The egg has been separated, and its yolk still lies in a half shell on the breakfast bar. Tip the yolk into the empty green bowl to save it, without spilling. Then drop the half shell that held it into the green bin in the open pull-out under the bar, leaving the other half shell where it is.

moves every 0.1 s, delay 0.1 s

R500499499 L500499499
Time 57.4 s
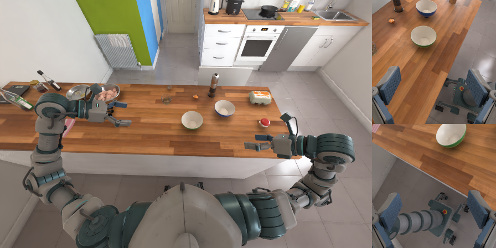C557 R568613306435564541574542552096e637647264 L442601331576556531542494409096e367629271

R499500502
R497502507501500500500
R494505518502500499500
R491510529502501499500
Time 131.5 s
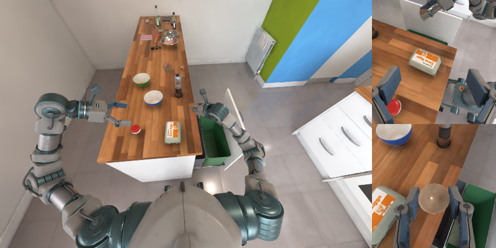C557 R518641376460562568586500551045e593659311 L442601331577556531542494409096e367629270

B500482500
B500482500
B500482500
B500483499
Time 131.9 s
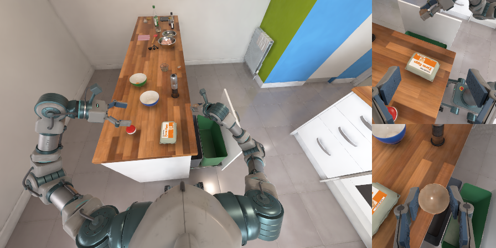C557 R518641376460562568586500551045e594659311 L442601331577556531542494409096e368629270

B500483499
B500483500
B500484500
B500484500
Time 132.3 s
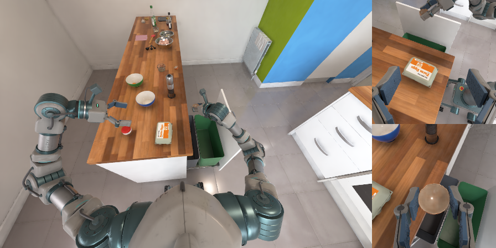C557 R518641376460562568586500551045e593659311 L442601331577556531542494409096e368629270

B500485500
B500485500
B500486500
B500487500
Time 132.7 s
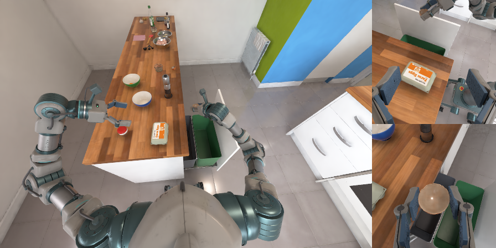C557 R518641376460562568586500551045e593659311 L442601331577556531542494409096e367629270

B500488499
B500489499
B500490500
B500491500
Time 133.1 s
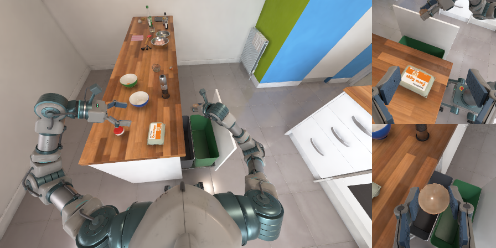C557 R518641376460562568586500551045e593659311 L442601331576556531542494409096e367629270

B500492500
B500494500
B500495500
B500496500
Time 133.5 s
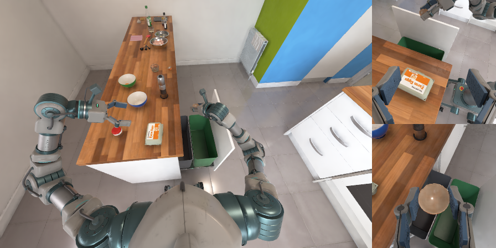C557 R518641376460562568586500551045e593659311 L442601331576556531542494409096e367629270

B500497500
hold
hold
hold
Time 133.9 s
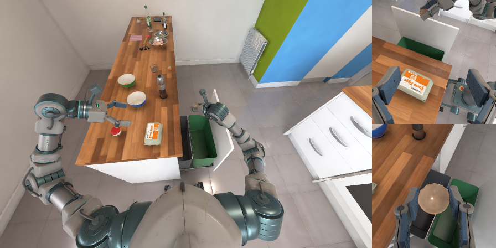C557 R518641376460562568586500551045e593659311 L442601331576556531542494409096e367629270

R501504499
R503512499
R505525498499500500500
R506537498499499500500
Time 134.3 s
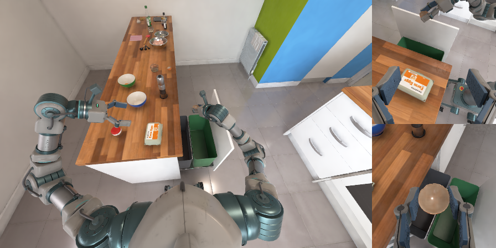C557 R519647376460562567586500551045e595662308 L442601331577556531542494409096e368629270

R507547498498500500500
R507553498498500500500
R507555498498500500500
R507556498498501500500
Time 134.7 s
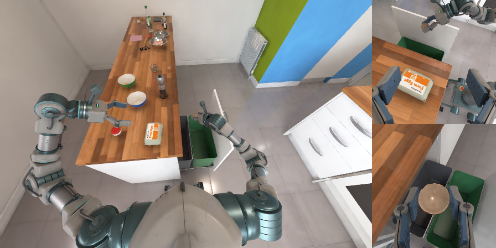C557 R521666376460564565586501551045e599668300 L442601331577556531542494409096e368629270

R506556498497502500500
R505556498497502500500
R505556498498502500500
R506555498498502500500
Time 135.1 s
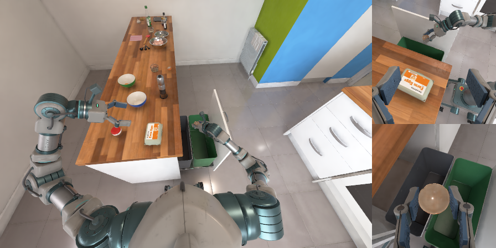C557 R523694375462567564587503549045e600677287 L442601331577556531542494409096e368629270

R506556498497503500500
R506556498497503500500
R507556498498503500500
R508555499498504501500
